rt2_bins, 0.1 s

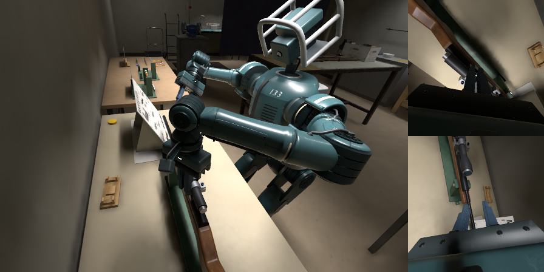R 448 -64 297, 51 51 -69, 81 -2 59, 30. L 523 279 237, 1 0 -100, 57 -82 1, 7. Base. Camera 622 625 629, -31 -77 -55, -94 33 7

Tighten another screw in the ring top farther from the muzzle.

0 128 128 128 128 128 128 185 128 127 128 128 127 87 254 128 128 128
